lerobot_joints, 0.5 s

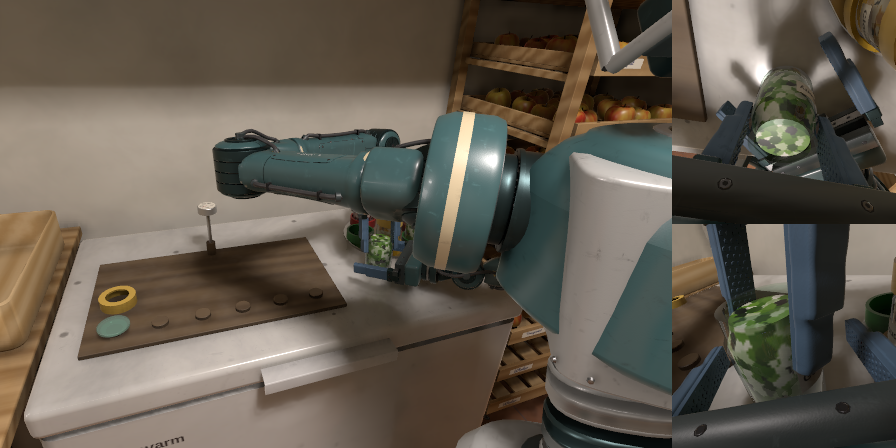R joints 56 -16 -105 64 -97 -12 -20, 340 363 47, 11 99 -10, 99 -11 0, 108. L joints 52 79 -57 117 93 -92 71, 337 343 80, -16 -12 -98, 57 -82 1, 57. Torso joints 405. Base. Camera -413 219 506, 85 25 -45, 31 -95 5
{"right_j1.pos": 56.4, "right_j2.pos": -15.7, "right_j3.pos": -104.5, "right_j4.pos": 64.0, "right_j5.pos": -96.9, "right_j6.pos": -11.9, "right_j7.pos": -20.5, "right_grip.pos": 98, "left_j1.pos": 52.3, "left_j2.pos": 78.8, "left_j3.pos": -57.5, "left_j4.pos": 117.0, "left_j5.pos": 93.1, "left_j6.pos": -92.5, "left_j7.pos": 71.2, "left_grip.pos": 52, "t1.pos": 405.4, "forward.pos": 0.0, "left.pos": 0.0, "turn_left.pos": 0.0}

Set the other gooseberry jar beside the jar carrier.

{"right_j1.pos": 56.4, "right_j2.pos": -15.8, "right_j3.pos": -104.6, "right_j4.pos": 64.0, "right_j5.pos": -96.9, "right_j6.pos": -11.9, "right_j7.pos": -20.4, "right_grip.pos": 98, "left_j1.pos": 50.3, "left_j2.pos": 78.2, "left_j3.pos": -58.7, "left_j4.pos": 116.3, "left_j5.pos": 91.2, "left_j6.pos": -90.0, "left_j7.pos": 70.6, "left_grip.pos": 43, "t1.pos": 405.5, "forward.pos": -0.2, "left.pos": 0.0, "turn_left.pos": 0.0}
